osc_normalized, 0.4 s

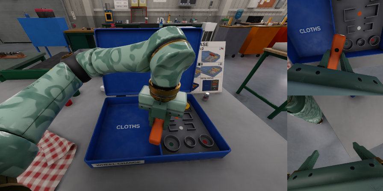R 390 -328 148, 1 0 -100, 98 18 1, 110. L 417 78 130, 0 0 -100, 13 -99 0, 32. Base. Head 25 39. Camera 220 37 400, 71 33 -62, 43 -90 0

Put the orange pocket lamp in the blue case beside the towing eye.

[0.000, 0.000, 0.000, 0.000, 0.000, 0.000, -1.00, 0.224, -0.070, -0.036, 0.005, -0.002, -0.431, 0.55, 0.000, 0.000, 0.000, 0.000, 0.000]
